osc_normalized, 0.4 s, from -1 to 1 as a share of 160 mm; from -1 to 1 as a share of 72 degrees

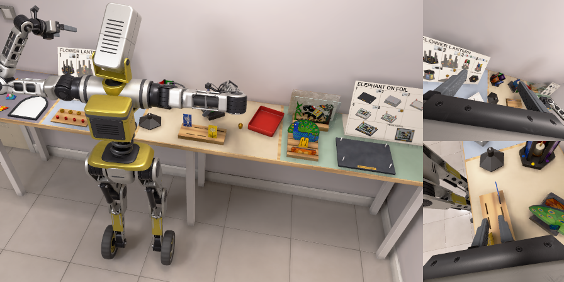R 271 -365 162, 6 55 -83, 99 -10 1, 22. L 325 308 529, 73 -45 -51, -26 -88 40, 110. Base. Camera -1220 -496 1376, 73 5 -69, 9 -100 3

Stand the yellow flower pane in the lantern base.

[-0.199, -0.236, -0.092, -0.003, 0.003, 0.004, 0.60, 0.000, 0.000, 0.000, 0.000, 0.000, 0.000, -1.00, 0.000, 0.000, 0.000]
